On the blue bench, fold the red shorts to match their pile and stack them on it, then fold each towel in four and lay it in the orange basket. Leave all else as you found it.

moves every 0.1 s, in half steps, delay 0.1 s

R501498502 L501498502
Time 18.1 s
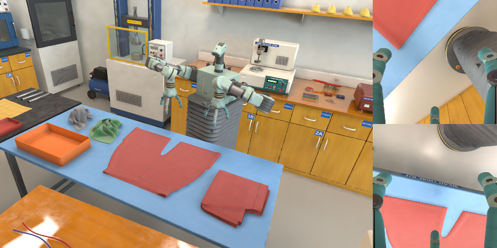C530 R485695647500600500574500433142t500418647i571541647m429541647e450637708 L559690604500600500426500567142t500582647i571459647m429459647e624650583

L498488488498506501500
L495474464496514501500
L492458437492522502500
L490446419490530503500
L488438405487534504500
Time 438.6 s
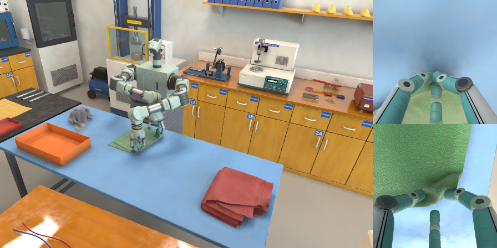C530 R468724613512599494592491538038t500473647i523513647m477513646e398657649 L442727563498600497434497425000t500503646i503493648m487496642e503655601

R494438506t500498500
R485442507501496502500
R473446507504492505500t500499500i501501500m499501500
R453450505505490509500
R434450505505488509500t500499500i501501500m499501500
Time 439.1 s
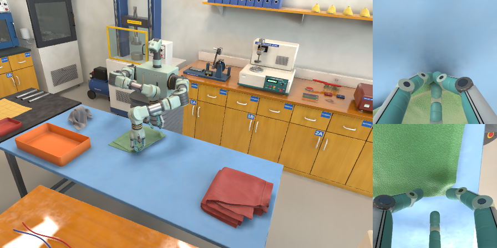C530 R465713614511599495591492540043t500471647i525515647m475515646e397649650 L442727563498600497434497425000t500503646i503493648m487496642e503655601

R413452503503488510500
R398454504503488510500t500499500i501500500m499500500
R389458503503486510500m499500500
R385462502504486511500t500499500i501501500
R388468499506486511500t500499500m499501500
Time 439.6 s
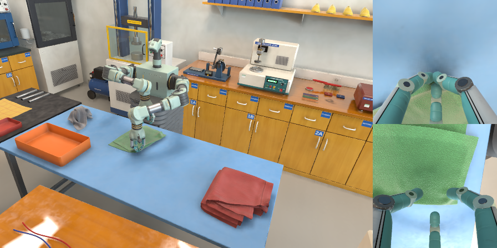C530 R448705614505600498588496547045t500469647i526515647m473515647e387641654 L442727563498600497434497425000t500503646i503493648m487496642e503655601

R394474497505488509500
R403478492502486508500
R408484490501482504500
R412486487501480502500
R415486486500478500500
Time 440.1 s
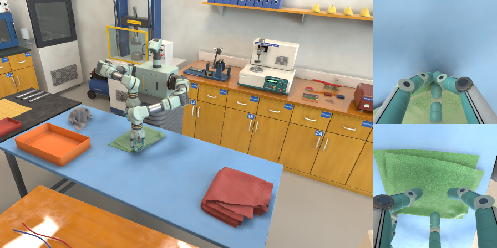C530 R428701612500600500583500556047t500469647i527516647m473516647e376636659 L442727563498600497434497425000t500503646i503493648m487496642e503655601

R417488483500478500500
R418490481500478500500
R419492478500478500500
R419492476498478501500
R420494474498478501500
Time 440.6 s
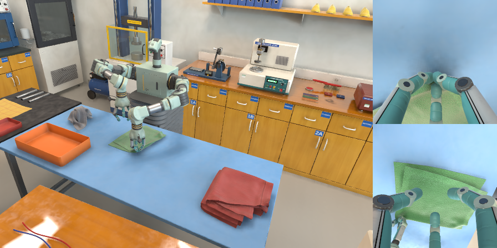C530 R412699608501600501574499567047t500469647i527516647m473516647e368635662 L442727563498600497434497425000t500503646i503493648m487496642e503655601

R424494472498480501500
R445496480501484502500
hold
R489498499
hold
